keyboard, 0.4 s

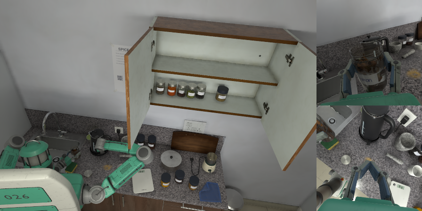R -374 1303 1097, -18 85 50, 94 0 35, 0. L -602 1376 1129, 45 0 89, 89 0 -45, 67. Base. Camera 2448, 4 60 80, 100 -6 0

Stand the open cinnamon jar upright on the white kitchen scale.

R> d1 L> d1 x17 B -41 -117 -3.5
